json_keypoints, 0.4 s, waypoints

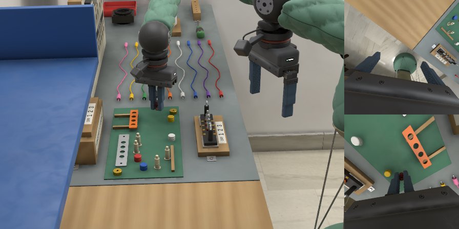R 686 -264 42, 0 0 -100, 69 -73 0, 12. L 630 223 266, 0 0 -100, 0 -100 0, 110. Camera 1233 1107 790, -35 -81 -47, -91 41 -2
{"right": {"points": [685.4, -264.4, 161.6, 674.9, -252.6, 41.6, 696.5, -275.5, 41.6]}, "left": {"points": [630.4, 223.1, 385.8, 630.3, 158.5, 265.6, 630.1, 288.5, 266.0]}}

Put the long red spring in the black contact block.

{"right": {"points": [636.5, -122.3, 199.3, 624.0, -115.7, 79.3, 649.0, -129.6, 79.3]}, "left": {"points": [630.8, 224.0, 385.5, 630.7, 159.4, 265.3, 630.5, 289.4, 265.7]}}
